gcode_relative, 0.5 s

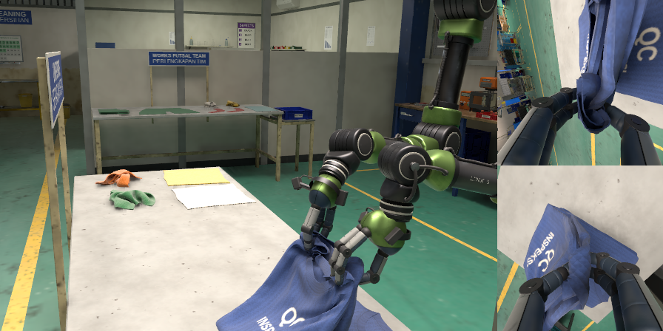R 582 -52 1039, 24 0 -97, -78 -60 -19, 4, tips 0 -10 143, 12 12 145, -12 9 147. L 606 109 1044, 73 -7 -68, -67 17 -73, 3, tips 0 20 143, 12 -1 145, -12 1 146. Base. Camera 1036 801 1441, -33 -91 -23, -94 34 1

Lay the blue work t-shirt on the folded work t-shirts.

T1 G91 G1 X-24.4 Y-0.5 Z-26.5 A-0.5 B-1.1 C1.8 S0.2
T2 G91 G1 X-32.0 Y-0.2 Z-22.0 A-0.3 B0.5 C0.8 S0.6
